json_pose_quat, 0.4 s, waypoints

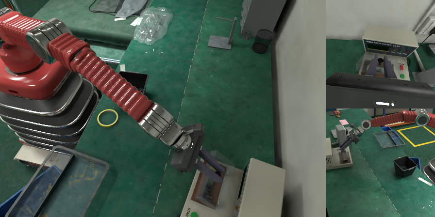R 939 -341 133, 74 -11 -66, -15 -99 0, 22. Camera 839 -632 827, -15 57 -81, 97 24 0
{"arm": {"position": [0.939, -0.341, 0.133], "rotation": [0.029, 0.909, -0.068, 0.410], "gripper": 0.022}}

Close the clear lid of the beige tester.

{"arm": {"position": [0.910, -0.338, 0.112], "rotation": [0.027, 0.931, -0.071, 0.356], "gripper": 0.019}}
